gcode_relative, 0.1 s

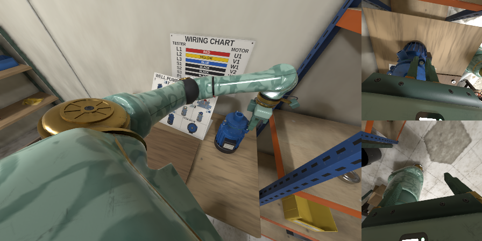R 258 -288 -13, 0 -1 -100, -12 -99 1, 110. L 548 175 213, 0 0 -100, -88 -47 1, 18. Base. Head 55 46. Camera 104 66 599, 40 57 -72, 82 -57 0

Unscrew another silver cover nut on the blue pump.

T2 G91 G1 X-1.2 Y-0.3 Z-0.3 A0.0 B0.0 C-12.5 S24.1
